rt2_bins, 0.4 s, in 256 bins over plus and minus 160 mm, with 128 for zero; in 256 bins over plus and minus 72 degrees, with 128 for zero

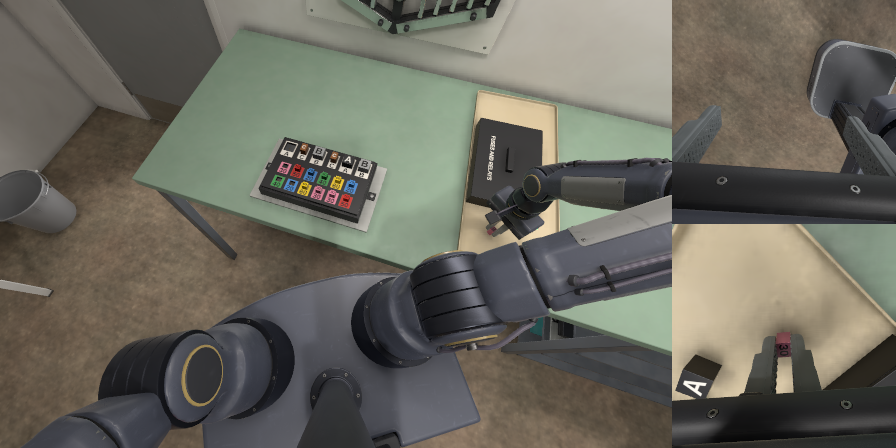R 217 -486 28, 0 0 -100, 97 26 0, 12. L 171 460 357, 0 0 -100, 10 -99 0, 110. Base. Head -15 66. Camera 28 -16 745, 39 -10 -91, -26 -97 0

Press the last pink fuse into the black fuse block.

0 128 128 140 128 128 128 255 128 128 128 128 128 128 0 128 128 128 128 128
